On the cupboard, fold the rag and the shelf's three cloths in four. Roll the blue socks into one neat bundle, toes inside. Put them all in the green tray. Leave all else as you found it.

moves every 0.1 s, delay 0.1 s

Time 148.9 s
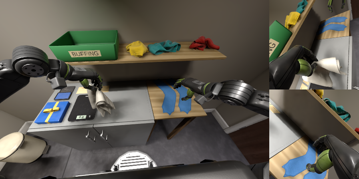C548 R562595331491597524467474591059t514510624i521584626m504584625r487585622l472586609e632552246 L452579323503600504431505427000t514453621i522439625m504438625r488444622l473443609e373559267

L489468501502485498500
L489468501502485499500
L489470501502486499500
L490472501502487499500m500510496
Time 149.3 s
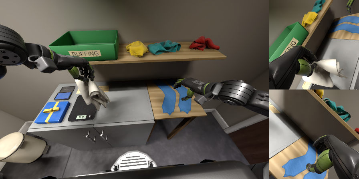C548 R562595331491597524467474591059t514510624i521584626m504584625r487585622l472586609e632552246 L447565324504600508450509414000t513453621i523439625m504438625r488444622l473443609e373553267

L490473501502488499500
L490473502502488499500
L489473503502488500500e503485504
L488472503502488500500r500501500
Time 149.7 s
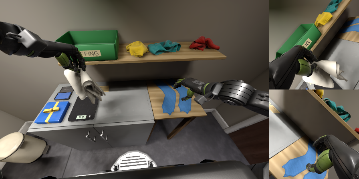C548 R562595331491597524467474591059t514510624i521584626m504584625r487585622l472586609e632552246 L442553325504599512467512406000t513453621i522440625m504437625r488444622l473443609e374548269

L488472503502488500500
L488472504503488500500
L488473505503488500500
L489476506502489499500
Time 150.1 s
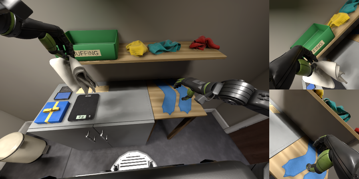C548 R562595331491597524467474591059t514510624i521584626m504584625r487585622l472586609e632552246 L437541327501599516485516402000t512453621i522440625m504437626r487445622l473443609e376541271

L490479507502490500500t507477488
L491481507503491500500
L493485507503493500500i498519493
L495490508502495500500m501511495
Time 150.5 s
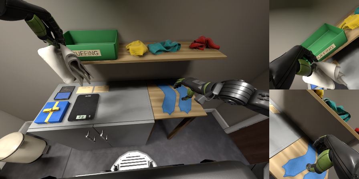C548 R562595331491597524467474591059t514510624i521584626m504584625r487585622l472586609e632552246 L433533331500598519499519402000t511453621i522440625m504437626r487445622l473443609e378536274

L496494509502496500500
L496496511502497500500t507475487m501512495r500501500l500501500
L498498514502498501500
L498498516502498501500i496518492r500501500
